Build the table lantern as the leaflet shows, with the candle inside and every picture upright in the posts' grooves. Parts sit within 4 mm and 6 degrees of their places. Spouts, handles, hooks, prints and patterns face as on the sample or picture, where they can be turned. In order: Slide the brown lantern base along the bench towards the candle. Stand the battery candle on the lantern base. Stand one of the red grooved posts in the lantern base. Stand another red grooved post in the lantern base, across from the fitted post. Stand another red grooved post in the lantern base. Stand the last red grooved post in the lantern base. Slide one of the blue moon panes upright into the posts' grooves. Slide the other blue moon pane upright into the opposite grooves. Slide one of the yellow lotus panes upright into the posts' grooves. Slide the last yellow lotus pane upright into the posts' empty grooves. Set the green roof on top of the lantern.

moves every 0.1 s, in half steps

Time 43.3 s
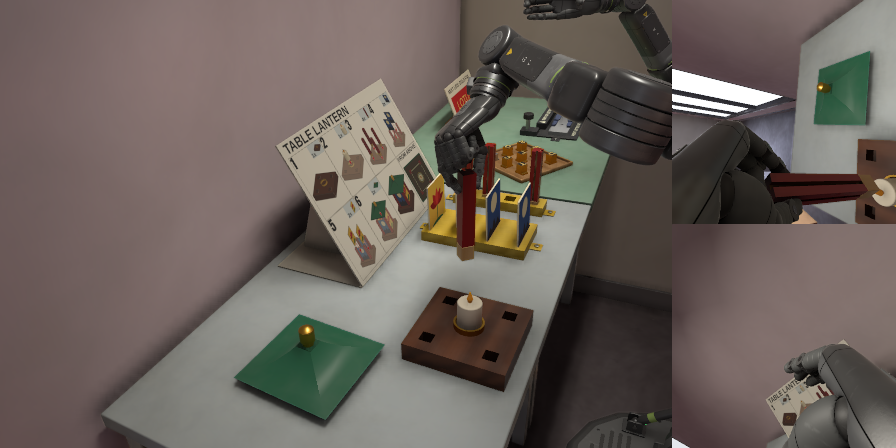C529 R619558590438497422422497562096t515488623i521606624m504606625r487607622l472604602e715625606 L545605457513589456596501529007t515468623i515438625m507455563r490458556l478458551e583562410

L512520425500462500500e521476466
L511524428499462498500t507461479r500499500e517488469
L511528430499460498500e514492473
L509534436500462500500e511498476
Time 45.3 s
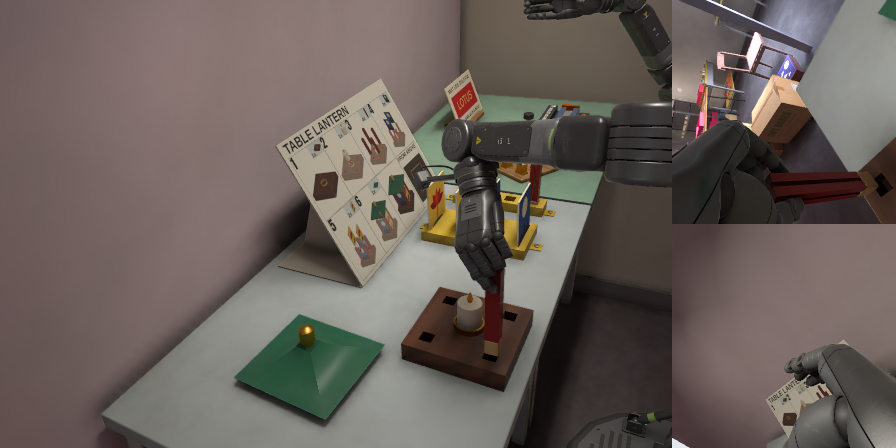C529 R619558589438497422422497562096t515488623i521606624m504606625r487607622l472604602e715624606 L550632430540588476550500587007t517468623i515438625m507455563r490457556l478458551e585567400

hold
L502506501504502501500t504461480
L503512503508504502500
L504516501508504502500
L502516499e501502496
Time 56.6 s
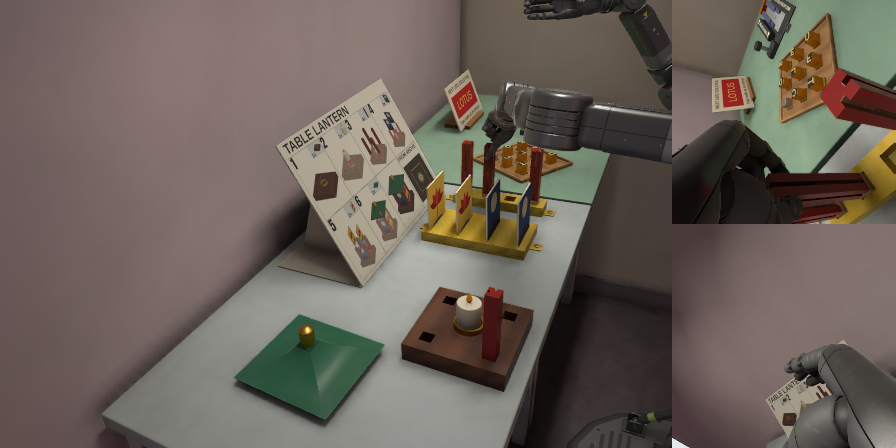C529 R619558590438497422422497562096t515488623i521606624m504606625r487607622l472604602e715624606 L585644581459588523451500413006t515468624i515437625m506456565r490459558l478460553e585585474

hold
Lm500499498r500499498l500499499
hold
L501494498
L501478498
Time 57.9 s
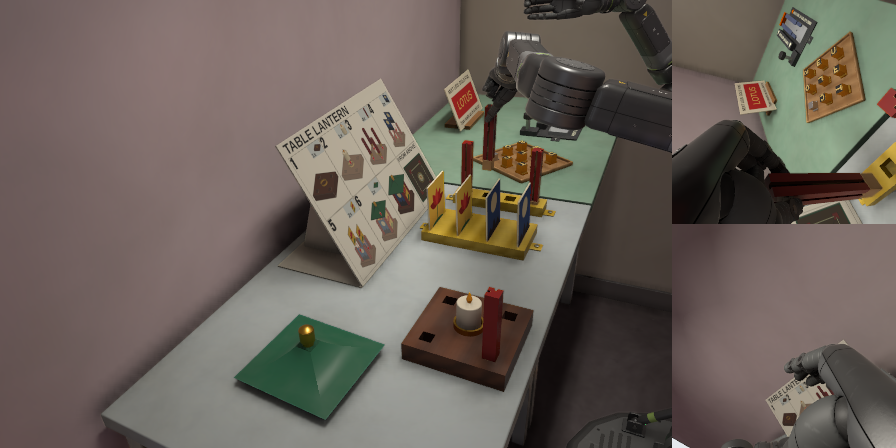C529 R619558590438497422422497562096t515488623i521606624m504606625r487607622l472604602e715624606 L582615571459588524450500413007t515468624i515437625m506455563r490458556l478458551e582571462

L465450406
L463464401e481486408
L463474399
L463482399
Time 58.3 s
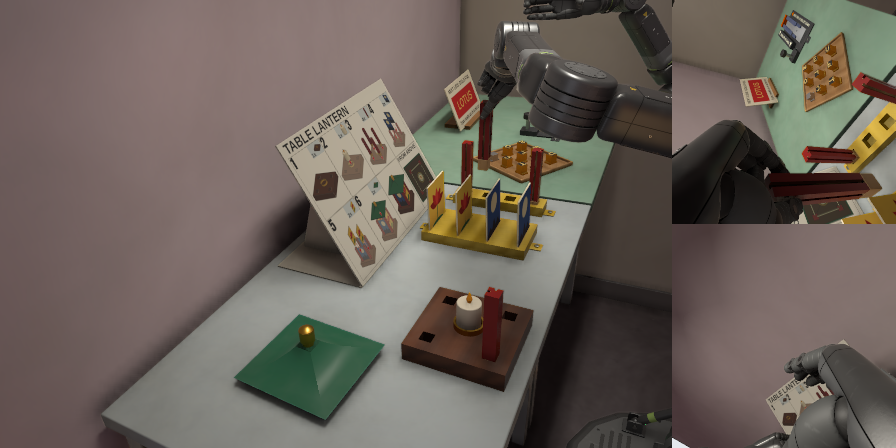C529 R619558590438497422422497562096t515488623i521606624m504606625r487607622l472604602e715624606 L574607551459588524450500413007t515468624i515437625m506455563r490458556l478458551e578568442

L462488396
L460496396e496516406
L460502396e503516405
L459508398e507520411
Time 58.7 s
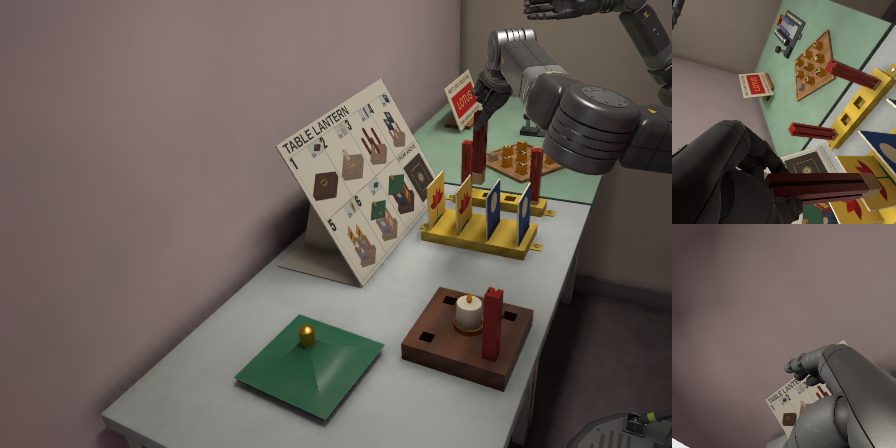C529 R619558590438497422422497562096t515488623i521606624m504606625r487607622l472604602e715624606 L566606530459588524450500413007t515468624i515437625m506455563r490458556l478458551e578571422

L459514398e511528412
L461518400e515534415
L459522400e520532418
L461530400e525530422
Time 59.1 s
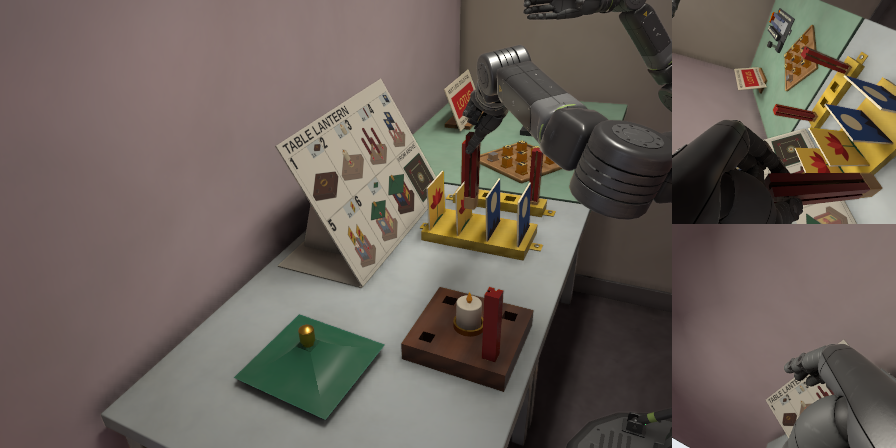C529 R619558590438497422422497562096t515488623i521606624m504606625r487607622l472604602e715624606 L558610509459588524450500413007t515468624i515437625m506455563r490458556l478458551e581578404

L460534402e528530429
L462536405t505459478r499499500e531528432
L461538407
L460542409
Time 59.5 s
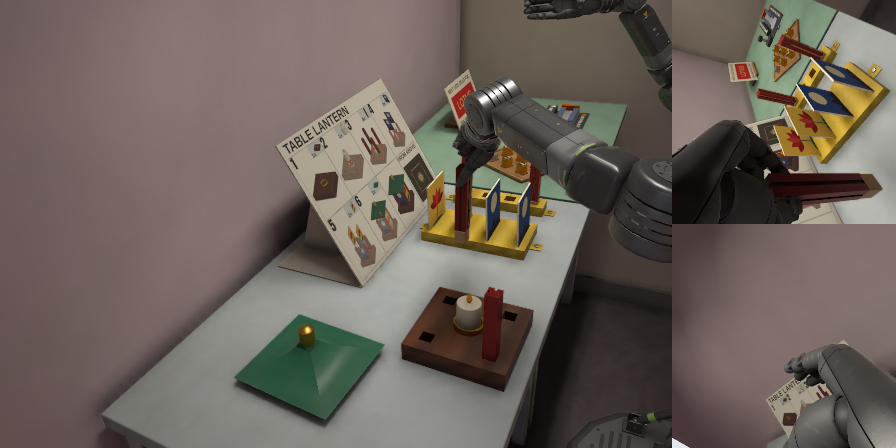C529 R619558589438497422422497562096t515488623i521606624m504606625r487607622l472604602e715624606 L550618489459588524450500413007t515468624i515437625m506455563r490457556l478458551e588584389

L462544411
L466546420500502500500
L472546434
L481538455
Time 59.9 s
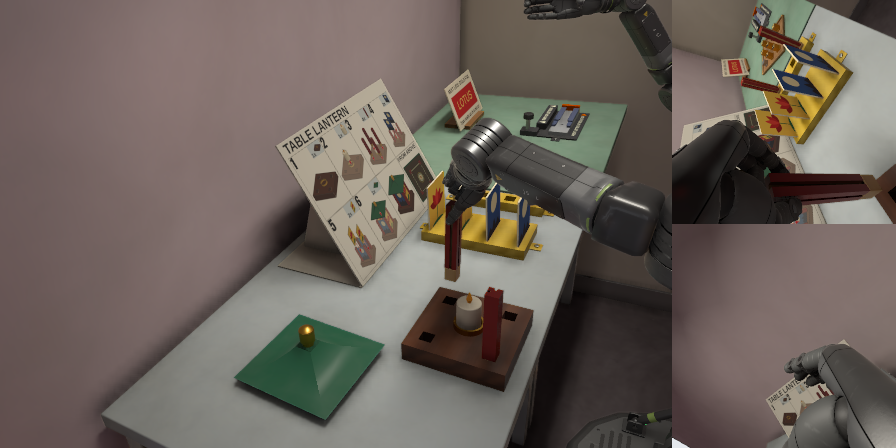C529 R619558589438497422422497562096t515488623i521606624m504606625r487607622l472604602e715624606 L542628472460588524450501414007t515468624i515437625m506455563r489457556l478458551e594589381

L492530477
L498516491
hold
hold
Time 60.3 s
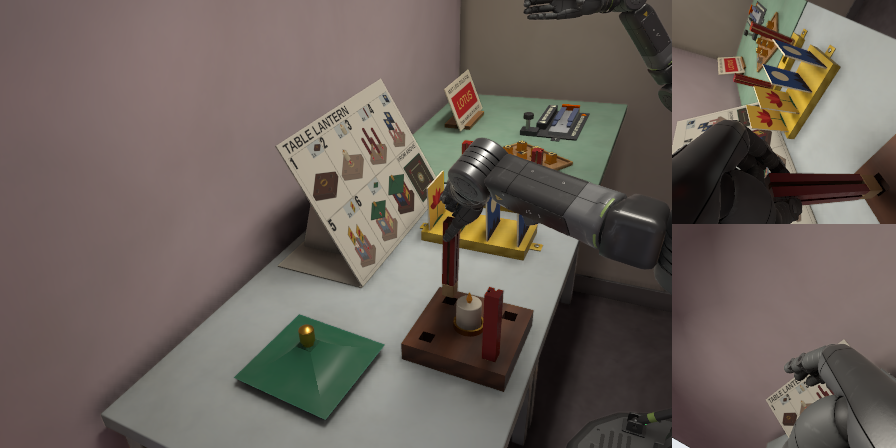C529 R619558589438497422422497562096t515488623i521606624m504606625r487607622l472604602e715624606 L541632469459588524450500414007t515468624i515437625m506455563r489457556l478458551e595591379

hold
hold
hold
L501498502
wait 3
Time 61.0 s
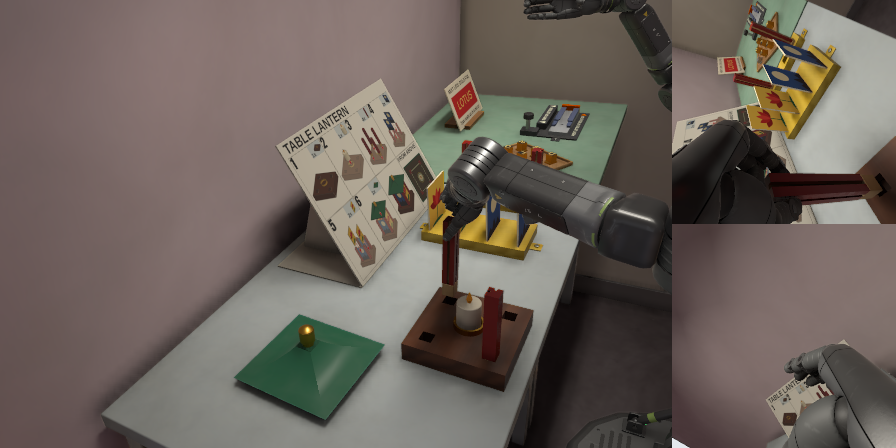C529 R619558589438497422422497562096t515488623i521606624m504606625r487607622l472604602e715624606 L541632469459588524450500414007t515468624i515437625m506455563r489457556l478458551e595591379

L502506499502496501500
L501514498502494499500
L501518498
L501516498
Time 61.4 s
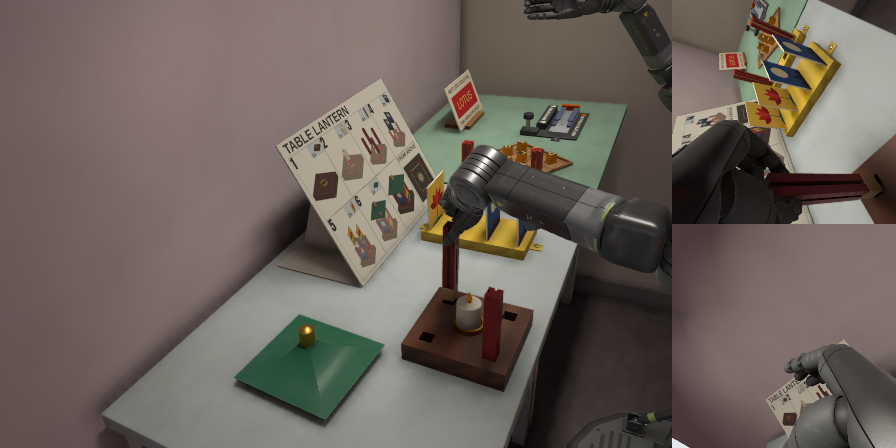C529 R619558589438497422422497562096t515488623i521606624m504606625r487607622l472604602e715624606 L541635469459588524452502412007t515468624i515437625m506455563r489457556l478458551e595591379

L502516501
L502516501
hold
L501502498
hold
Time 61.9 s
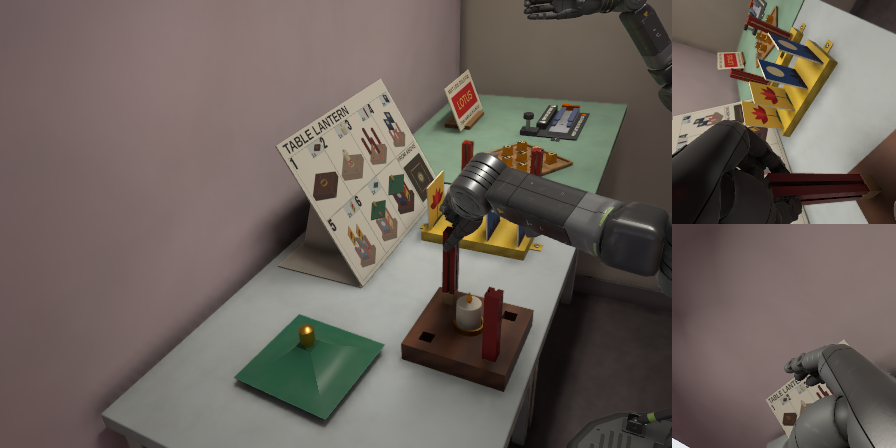C529 R619558589438497422422497562096t515488623i521606624m504606625r487607622l472604602e715624606 L541638469459588524452502412006t514468624i515437625m506455563r489457556l478458551e595592379

hold
L498510499501500498500
L499520498
L499528498499500498500
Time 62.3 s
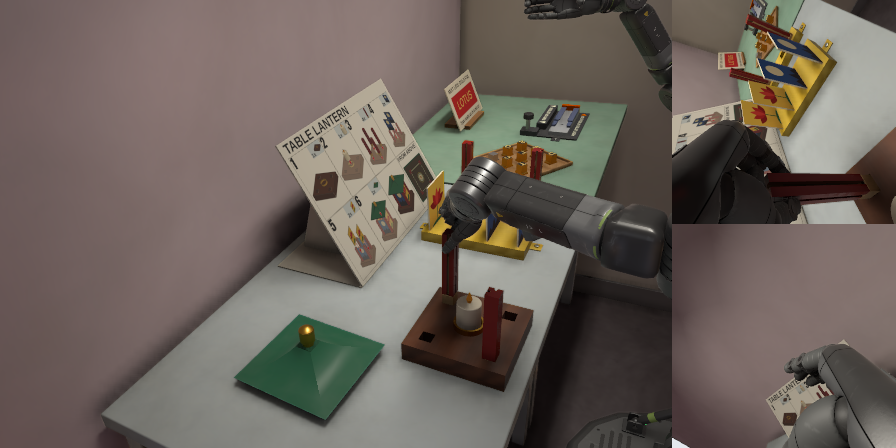C529 R619558589438497422422497562096t515488623i521606624m504606625r487607622l472604602e715624606 L541639469460588525452503412006t513467623i515436625m506455563r489457556l478458551e595593379

L499532498497500497500
L497536497e495498505
L497536497e497498503
L497536497499500498500
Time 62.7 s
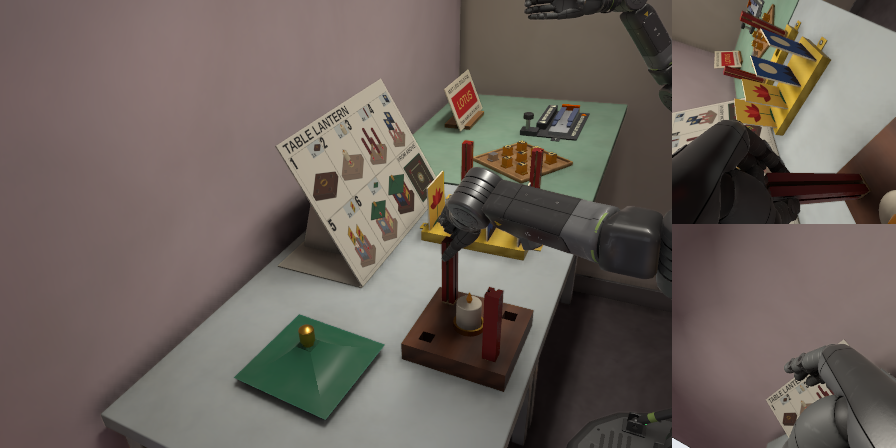C529 R620558589438497422422497562096t515488623i521606624m504606625r487607622l472604602e715624606 L540644469461589524452502412006t513467623i515436625m506455563r489457556l478458551e594593380

L499538496497500497500
R498498499 L499538496
L499546496
L497546495
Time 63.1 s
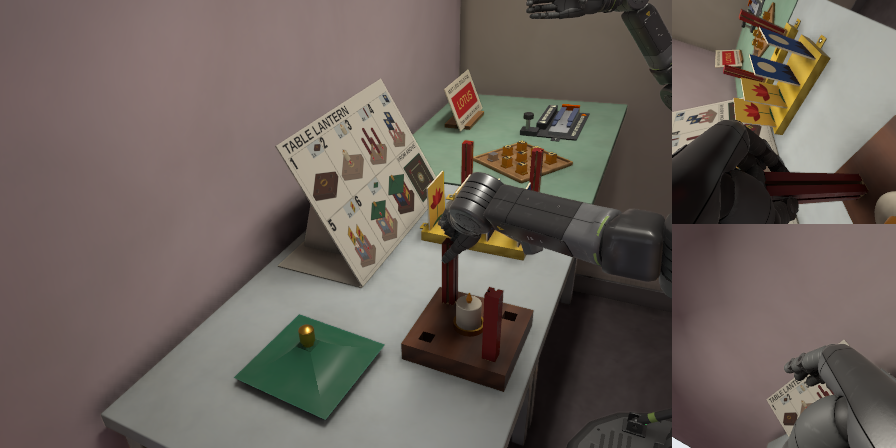C529 R621558589438497422422497562096t515488623i521606624m504606625r487607622l472604602e715624606 L541645469460588525453503412005t512466623i515435624m506455563r489457556l478458551e594593380

hold
hold
hold
L499522498497502497500
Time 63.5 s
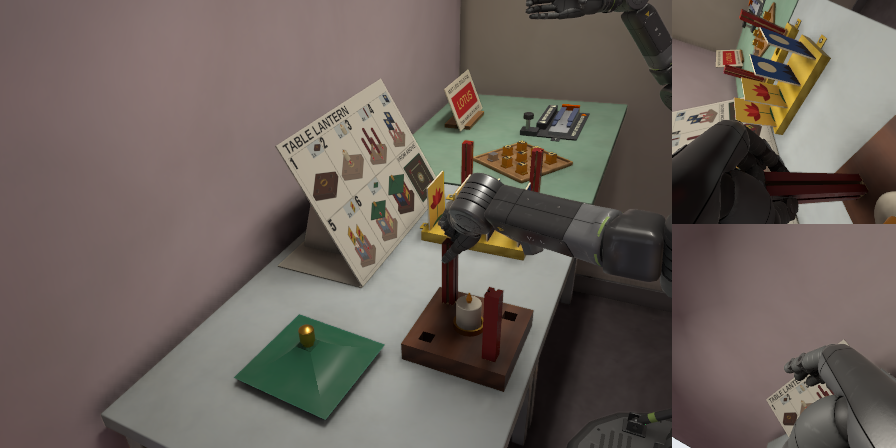C529 R620558589438497422422497562096t515488623i521606624m504606625r487607622l472604602e714624606 L541645469460588525453503412005t512465623i515435624m506455563r489457556l478458551e594593380

L502504501498500499500
L501500502
hold
hold
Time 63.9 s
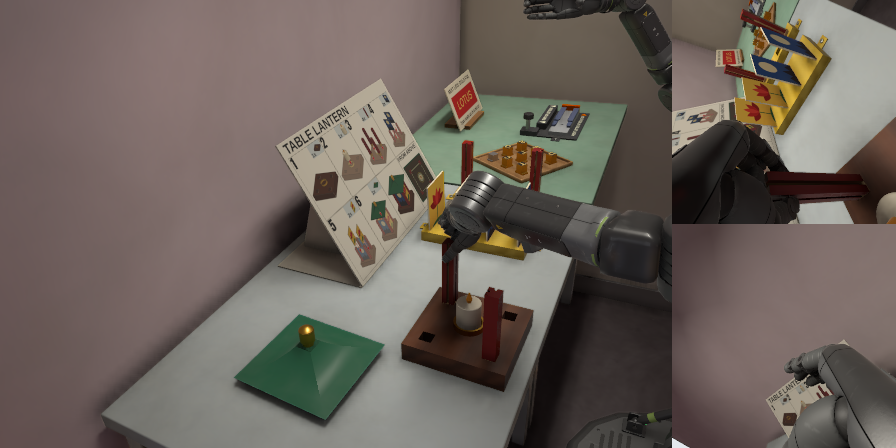C529 R619558589438497422422497562096t515488623i521606624m504606625r487607622l472604602e715624606 L541644469460588524453503412006t513466623i515435624m506455563r489457556l478458551e595593379

hold
L502498501t503479492i504523492
L500494500t500499500i500501500
L499492502t500501500i500499500
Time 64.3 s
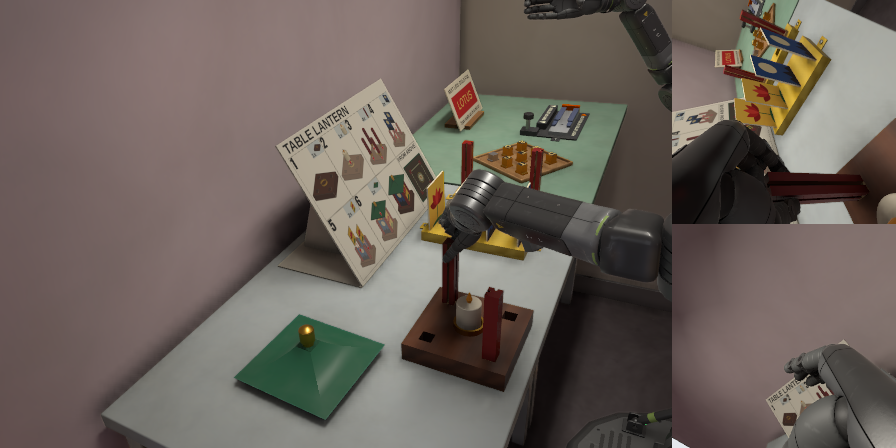C529 R619558589438497422422497562096t515488623i521606624m504606625r487607622l472604602e715624606 L541644469460589524453503412008t513468624i515434625m506455563r489457556l478458551e595593379

L499488502t500501500i500498500
L500484500t500501499i500498499
L502480501t500501499i500498500
L502470499t500511500i500491500m500501504r500502503l501502502
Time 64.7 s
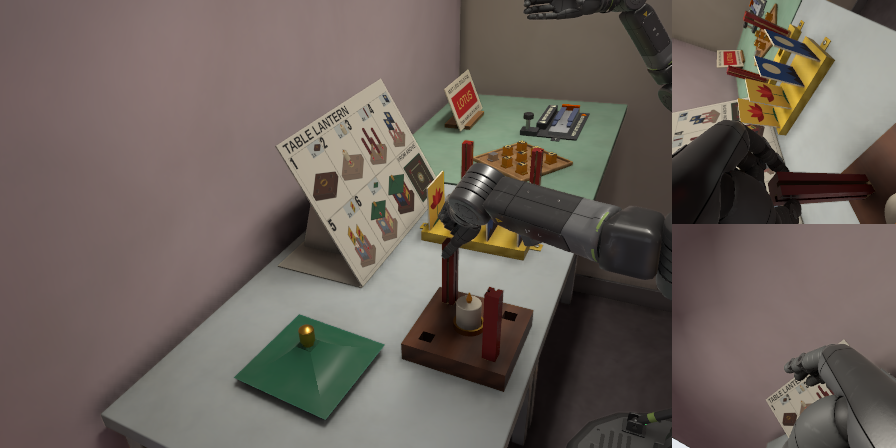C529 R619558589438497422422497562096t515488623i521606624m504606625r487607622l472604602e715624606 L541641469460588524453503412012t513470623i515431625m506455563r490457556l478458551e595593379

L504456501t501510501i500492501m500501506r501503504l501502503
L507448514i500495500m500500507r500502506l501502506
L511448534i500501501m500500506r500501505
L521458562499502502500m500500505
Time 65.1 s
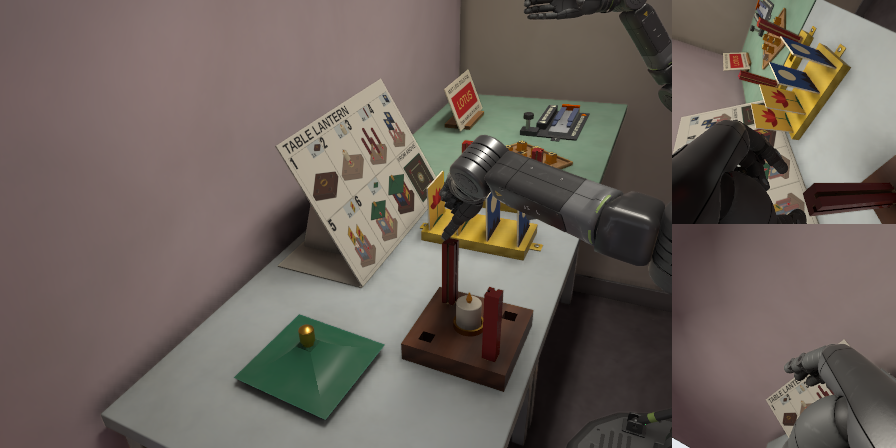C529 R619558589438497422422497562096t515488623i521606624m504606625r487607622l472604602e715624606 L542631474460588524453503412023t514479624i515425625m506456571r490460563l479461557e594591380

L528468586i500502500m500500504r500500502l500500502e467482545
L534478604m500500502r500500502l500500502e462476556
L535486607m500500501r500500502
L536492605t501500500
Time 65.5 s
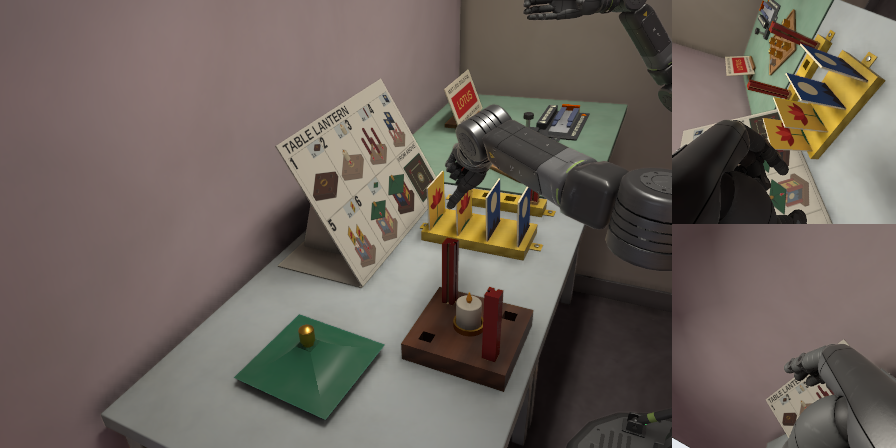C529 R619558590438497422422497562096t515488623i521606624m504606625r487607622l472604602e715625606 L548627495460588524452502412023t514479624i515427625m506456574r490460565l478461559e586587392

L538492605r500500501
L536494605
L534494604e471482585
L534494604499500502500e476478591
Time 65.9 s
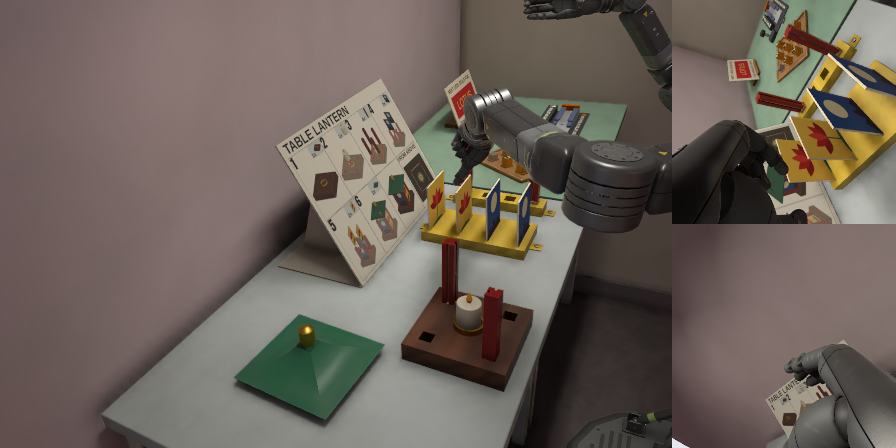C529 R619558590438497422422497562096t515488623i521606624m504606625r487607622l472604602e715624606 L555626518460588524452502412023t515479624i515427625m506456574r490460566l478461559e578584409

L533496606e481480594
L532498606e487482600
L532498604502502501500e494486600
L530496603
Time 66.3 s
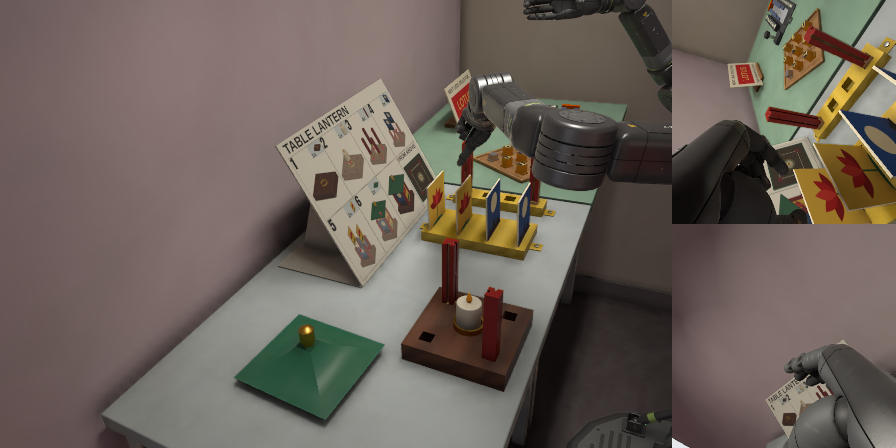C529 R619558590438497422422497562096t515488623i521606624m504606625r487607622l472604602e715625606 L561626541459588524451501413023t515479624i515427625m506456574r490460566l478461559e575580430

L530496603
L530498605499500502500
L530500605e521498607
L530502605e529500607
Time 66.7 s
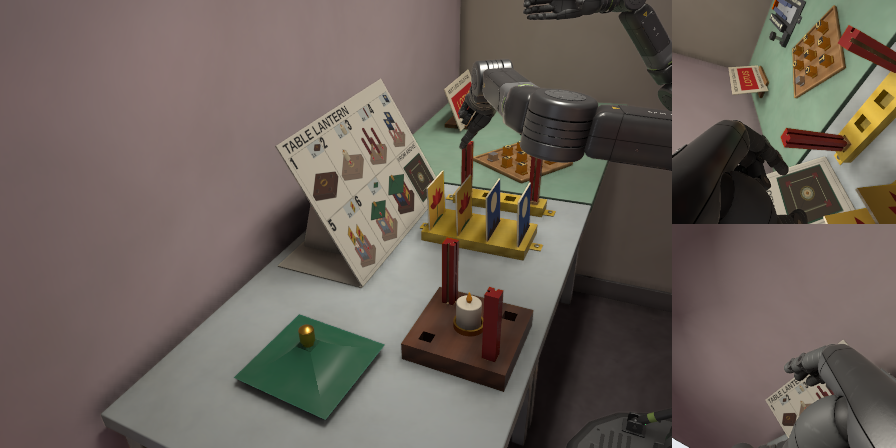C529 R619558590438497422422497562096t515488623i521606624m504606625r487607622l472604602e715624606 L567626564459588523451500413023t515479624i515427625m506456574r490460566l478461559e577579452

L528506605e537508609
L525516598e542520605
L524522589e546526597
L519534567501502502500
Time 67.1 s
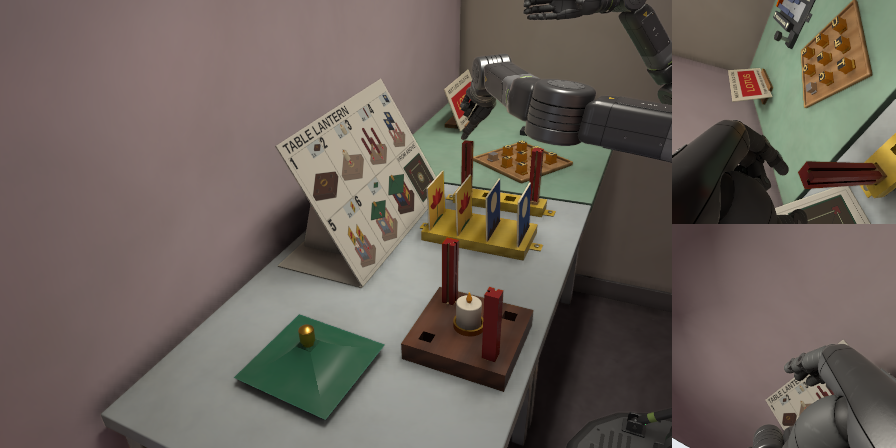C529 R619558590438497422422497562096t515488623i521606624m504606625r487607622l472604602e715624606 L572630585459588523451500413023t515479624i515427625m506456574r490460566l478461559e586582474

L512544540
L503550513e511550520
L500548500
L497544495
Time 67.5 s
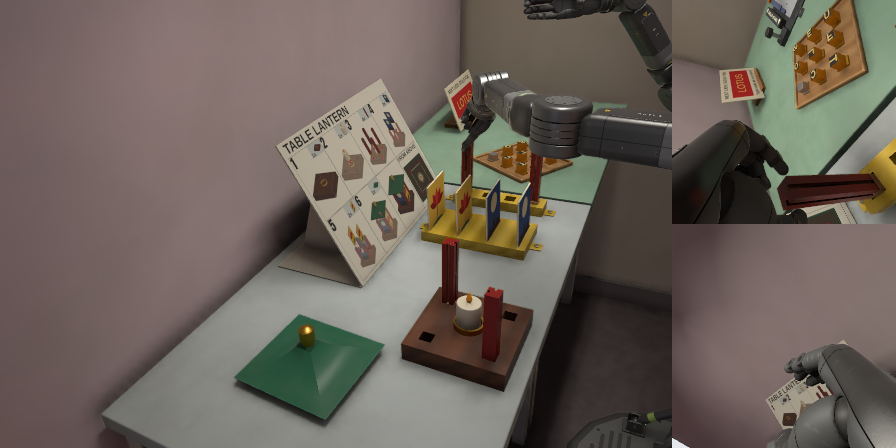C529 R619558590438497422422497562096t515488623i521606624m504606625r487607622l472604602e715624606 L573641588458588524451500413023t515479624i515427625m506456574r490460566l478461559e589591480

L499534496
L503520497
hold
hold
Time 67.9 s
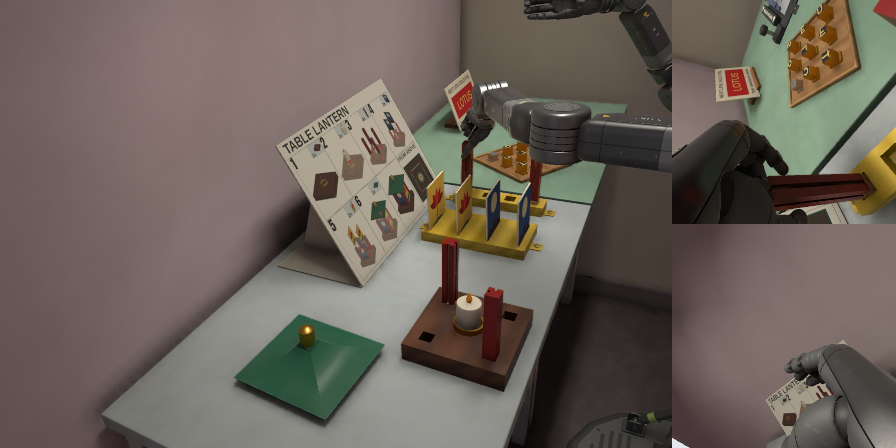C529 R619558590438497422422497562096t515488623i521606624m504606625r487607622l472604602e715624606 L573645589458588524451500413023t515479624i515427625m506456574r490460566l478461559e589594480

hold
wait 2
L499496496
L500496494
hold
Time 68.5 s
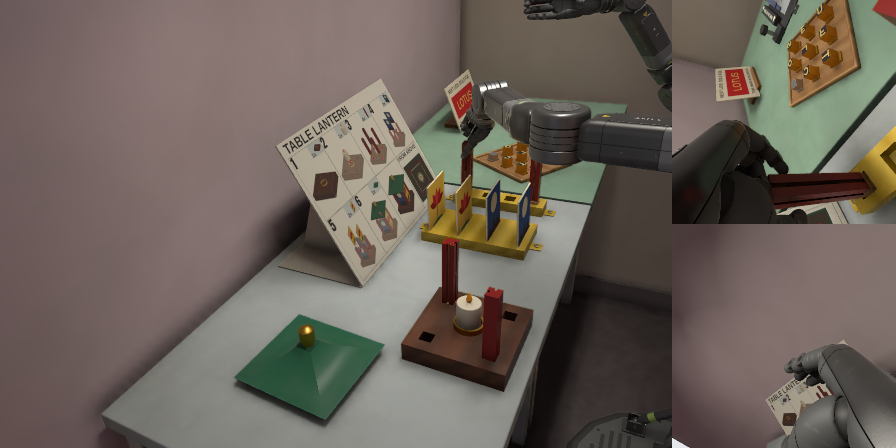C529 R619558590438497422422497562096t515488623i521606624m504606625r487607622l472604602e715624606 L573644588458588524451500413023t515479624i515427625m506456574r490460566l478461559e589594480

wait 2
Lt500498500i500502500
Lt500496500i500504500
hold
Lt500496500i500504500
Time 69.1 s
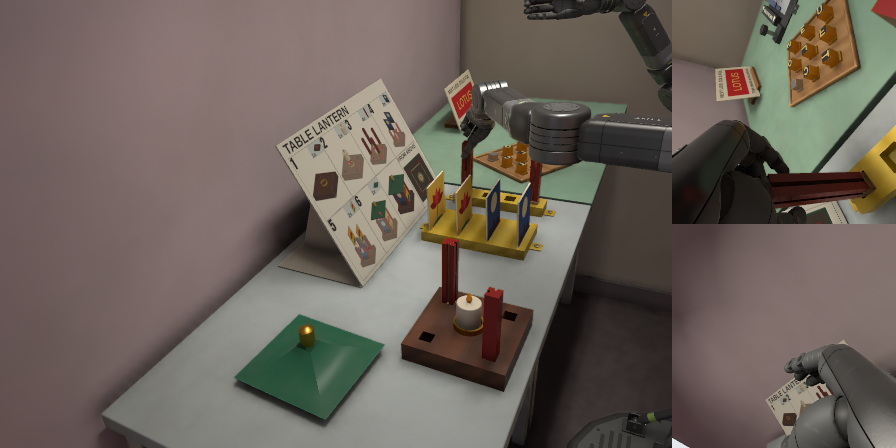C529 R619558590438497422422497562096t515488623i521606624m504606625r487607622l472604602e715624606 L573644588458588524451500413018t515476624i515430625m506456574r490460566l478461559e589594480

Lt500497500i500504500
Lt500497500i500504500
Lt500497500i500504500
Lt500497500i500504500
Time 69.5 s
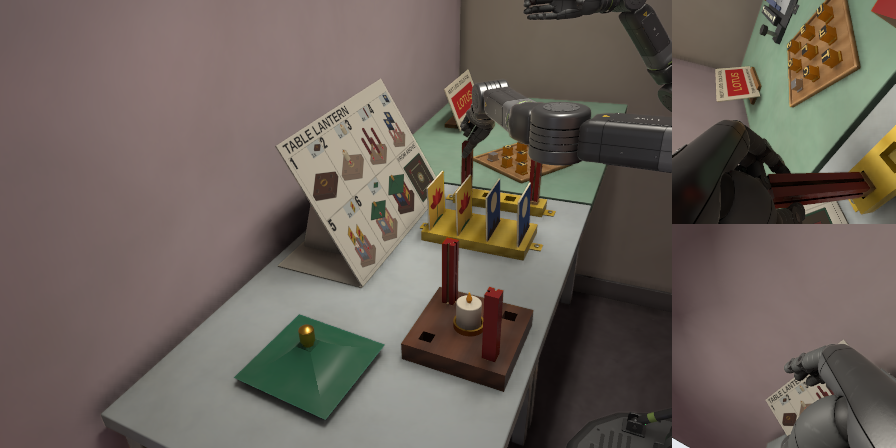C529 R619558590438497422422497562096t515488623i521606624m504606625r487607622l472604602e715624606 L573644588458588524451500413013t515473624i515434625m506456574r490460566l478461559e589594480

Lt500497500i500504500
Lt500497500i500505500
Lt500494499i501507498
Lt502477492i504523491m500500498r500499498l501500498
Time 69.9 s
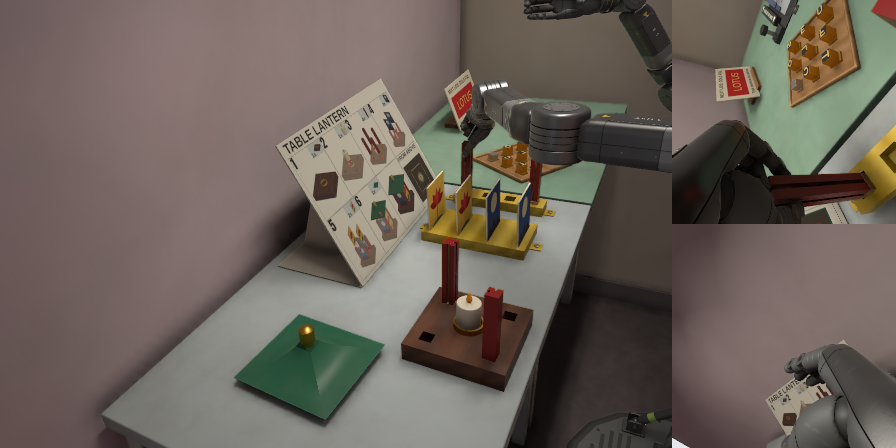C529 R619558590438497422422497562096t515488623i521606624m504606625r487607622l472604602e715624606 L573644588458588524451500413010t515471624i515438625m506456574r490460566l478461559e589594480

Lt504462482i507536480m500500497r500500497
Lt505458478i508539477m500500497l501500497
Lt505458478i508540476m500500497r500500497
Lm500500497r500500497l501500497
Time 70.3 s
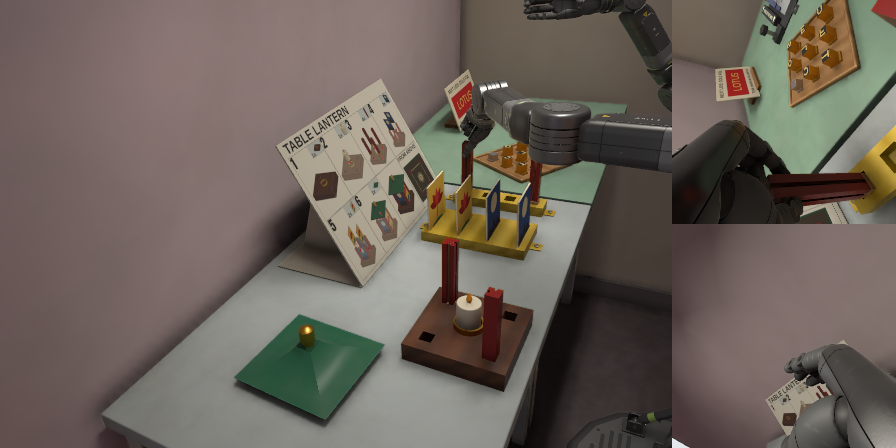C529 R619558590438497422422497562096t515488623i521606624m504606625r487607622l472604602e715624606 L573644588458588524451500413007t515469624i516438625m507456570r490460562l479461556e589594480

Lm500500497
Lm500500497r500500497l500500498
Lm500500497l500500498
L501494496
L501478496m500500497r500499498l500499498
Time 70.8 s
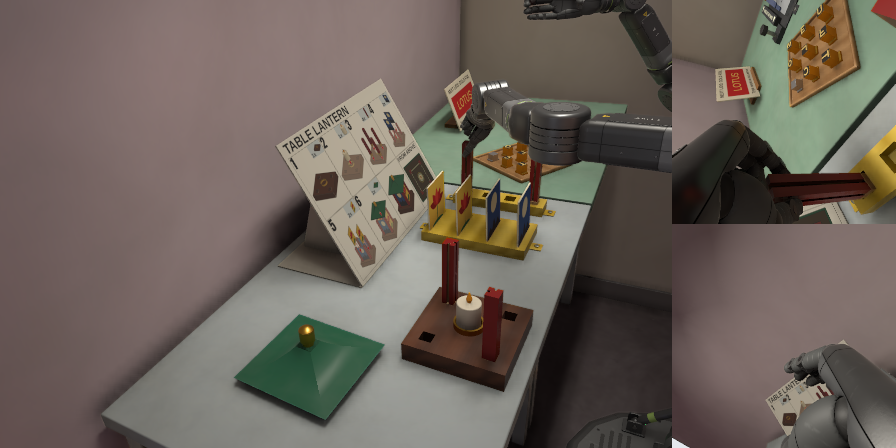C529 R619558590438497422422497562096t515488623i521606624m504606625r487607622l472604602e715624606 L573644588458588524451500413006t515468624i516438625m507456566r490460559l479461553e589594480

L501458496
L501436496500496500500
L497422495500492500500m500499498r500499499l500499499
L490408485500482500500e500438492
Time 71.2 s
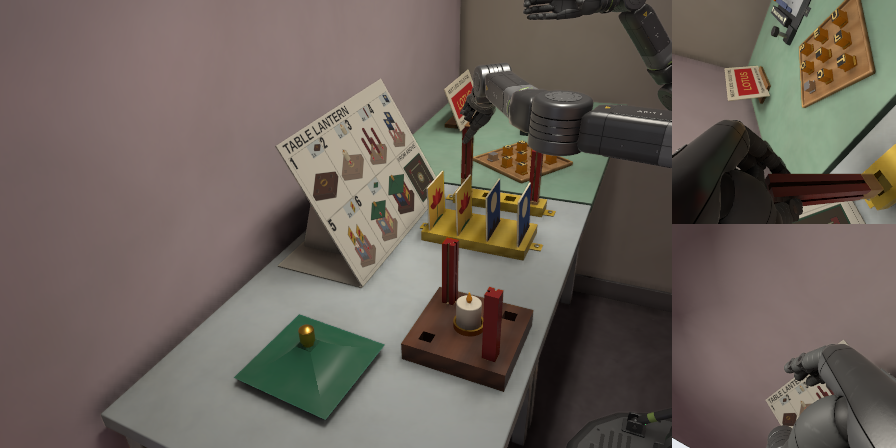C529 R619558590438497422422497562096t515488623i521606624m504606625r487607622l472604602e715624606 L572633588458588523453500412007t515468623i516438625m507456564r490459557l479460552e588588479

L479402471500472500500e498422483
L464404455500466500500r499499499l500499499
L454418442500466500500
L446434432500466500500
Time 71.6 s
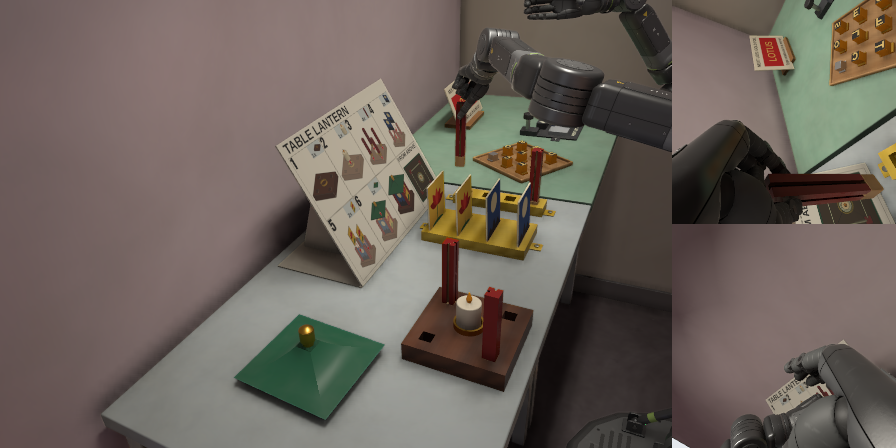C529 R619558590438497422422497562096t515488623i521606624m504606625r487607622l472604602e715624606 L566614579454588513474500404007t515468623i516438625m507455562r490458556l478458551e587573473

L439444426500466500500
L436452421500468500500e487460447
L439460417500470500500
L443470412498470499500
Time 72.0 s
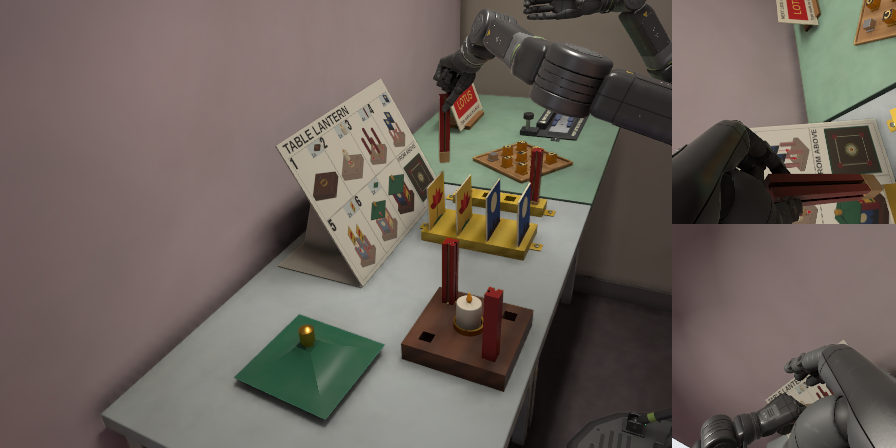C529 R619558590438497422422497562096t515488623i521606624m504606625r487607622l472604602e715624606 L553604563452588502497500400007t515468623i516438625m507455562r490458556l478458551e584565461

L444476406498470499500
L448484401500470500500e490478431
L453488398500472500500
L460494396500472500500
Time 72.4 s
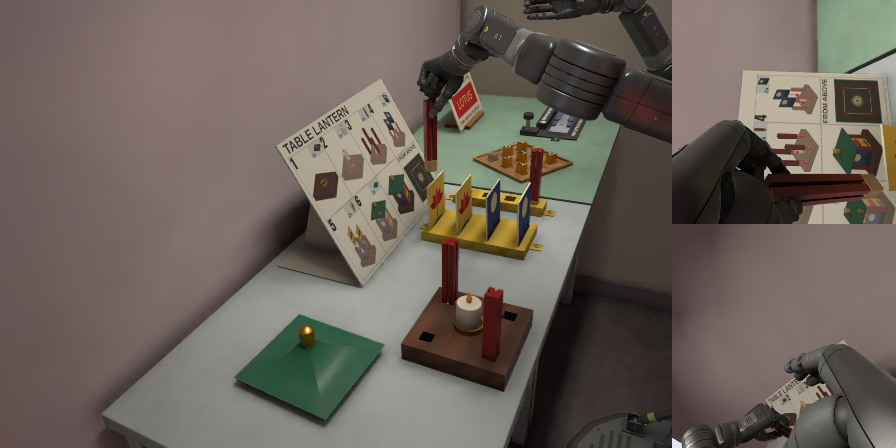C529 R619558590438497422422497562096t515488623i521606624m504606625r487607622l472604602e715624606 L542601543453588491518500402007t515468623i516438625m507455562r490458556l478458551e581561446

L464500395500472500500
L467506394498474499500e498494425
L469510392498476499500e502494424
L475514394500476500500
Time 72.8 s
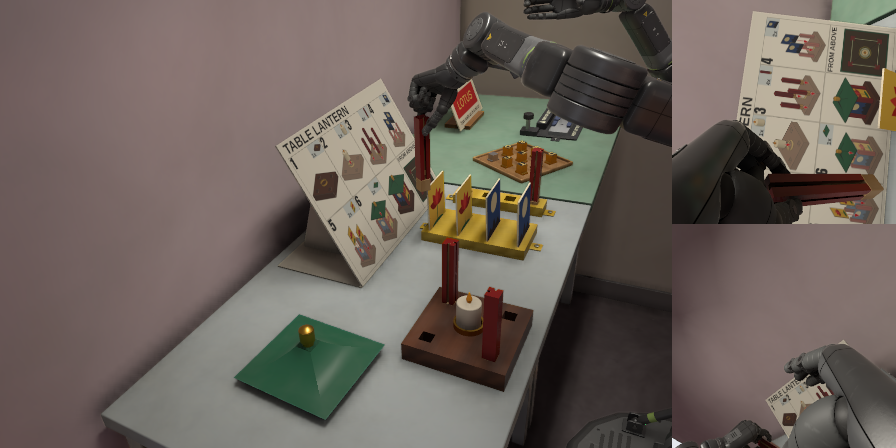C529 R619558590438497422422497562096t515488623i521606624m504606625r487607622l472604602e715624606 L535602520455588483536500407007t515468623i516438625m507455562r490458556l478458551e581560429

L477518392500476500500
L479520393500478500500
L481522393498478499500
L486526393498478499500e514518425
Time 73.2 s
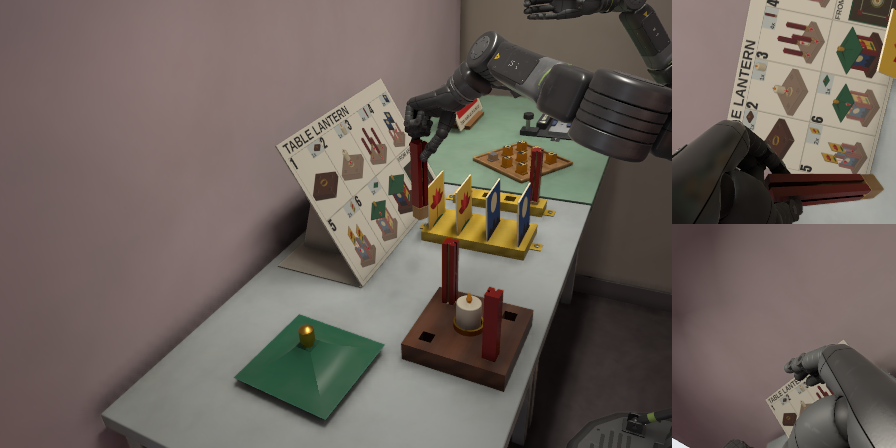C529 R619558590438497422422497562096t515488623i521606624m504606625r487607622l472604602e715624606 L531607498459588476551500414007t515468623i516438625m507455562r490458556l478458551e582564413

L487528393500480500500e518518424
L491530394500480500500e522522425
L491532394498480499500e524528428
L491536394498480499500e525534432
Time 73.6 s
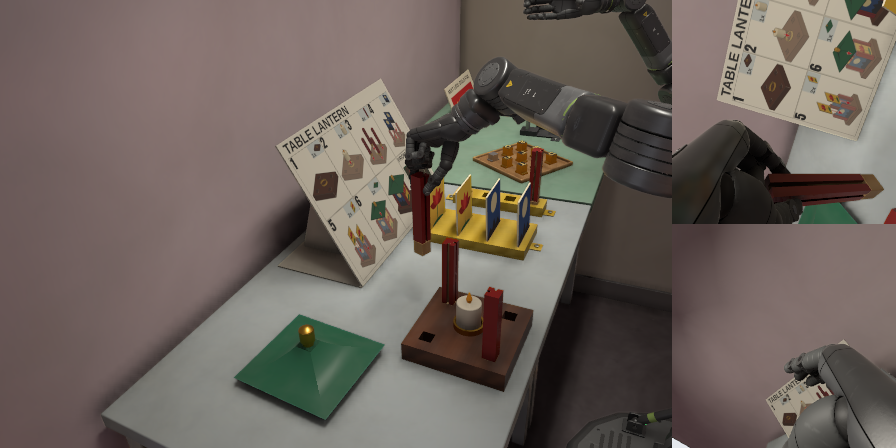C529 R619558590438497422422497562096t515488623i521606624m504606625r487607622l472604602e715625606 L528614475463588470564500423007t515468623i516438625m507455562r490458556l478458551e587569397

L491538396500478500500t507460479r500499500e528534435
L492542398500474500500e528534441
L491544404500474500500e526536451
L493548419498474499500e521530462
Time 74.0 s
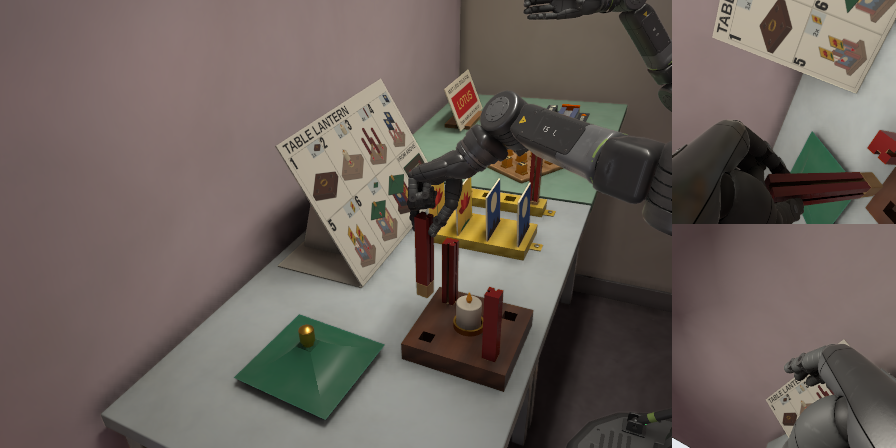C529 R619558589438497422422497562096t515488623i521606624m504606625r487607622l472604602e715624606 L527622454469588464576500435007t516468624i516438625m507455562r490457556l478458551e593576384

L493552434498472499500e512522478
L498540462499478502500
L498526485499484502500
L501512496
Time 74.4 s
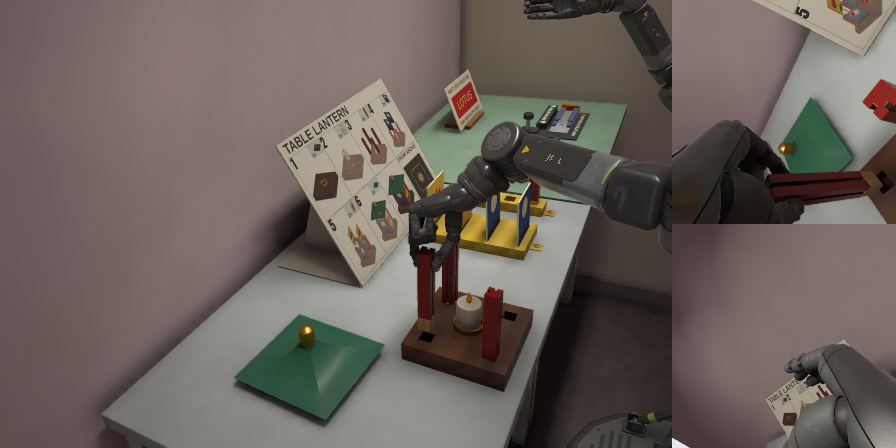C529 R619558589438497422422497562096t515488623i521606624m504606625r487607622l472604602e715624606 L526631444475588459585501448007t517468624i516438625m507455562r490457556l478458551e594580381

hold
hold
hold
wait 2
L501498504
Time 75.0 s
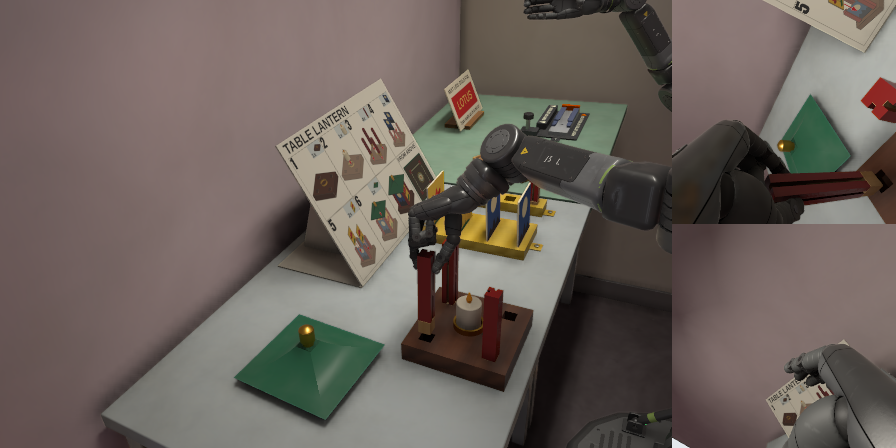C529 R619558589438497422422497562096t515488623i521606624m504606625r487607622l472604602e715624606 L526632444475588459586500449007t517468624i516438625m507455562r490457556l478458551e594580381

hold
hold
hold
L502506501501502498500
L502514501499506498500
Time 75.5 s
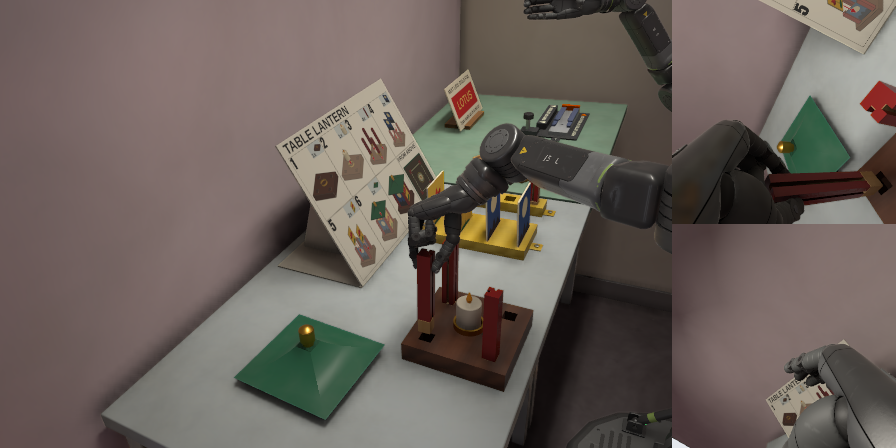C529 R619558589438497422422497562096t515488623i521606624m504606625r487607622l472604602e715624606 L526633445475588459586500448007t517468624i516438625m507455562r490457556l478458551e594580382

L502518501t504460479
L500516500
L502516501500502500500
L502514501
